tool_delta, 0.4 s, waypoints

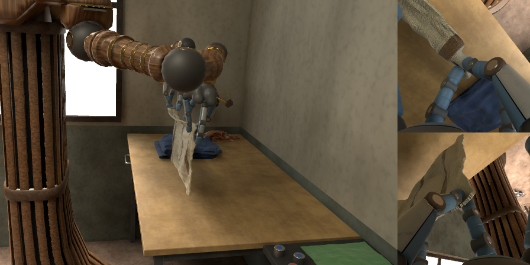R -1 346 1337, -23 97 9, -95 -20 -25, 0, tips 0 -11 182, 116 0 177, 0 7 183, -116 0 177. L -97 346 1723, -16 97 -18, -95 -20 -22, 2, tips 0 10 180, 116 0 177, 2 -12 179, -115 0 177. Base. Camera 1484, 2 26 97, 100 -7 0

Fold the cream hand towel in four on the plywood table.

R502521510493503501500t500519489i500500500m500474486 L498521510493498500498t500485491i500500500m498520488r500500500 B500500500
